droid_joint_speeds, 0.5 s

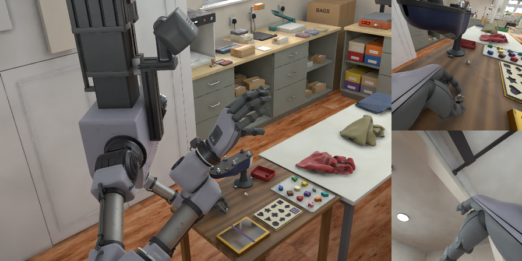R joints 14 71 139 -41 -36 125, 429 -272 830, 91 40 9, 0 -23 97, 96, tips 15 -12 123, 26 105 124, 5 106 125, -16 106 122, -40 102 103. L joints -32 11 83 -56 -28 155, 289 397 13, 62 -17 -76, -10 -99 13, 15, tips 15 -26 124, 22 -68 125, 5 -44 74, -11 -40 66, -27 -38 60. Torso joints 579. Base. Camera 398 -1126 1232, -13 88 -46, 99 11 -7

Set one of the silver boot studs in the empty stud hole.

[0.00, 0.00, 0.00, 0.00, 0.00, 0.00, 0.00, 0.000, 0.000, 0.000, 0.000, 0.000, 0.000, 0.000, 0.000, 0.000, 0.000, 0.000, 0.000, 0.000, 0.000, 0.000, 0.00, 0.00, 0.00, 0.00, 0.00, 0.00, 0.96, 0.000, -0.014, 0.000, -0.002, 0.011, 0.000, 0.000, 0.000, 0.000, 0.000, 0.000, 0.000, 0.000, 0.000, 0.000, 0.000, 0.000, 0.000, 0.000]
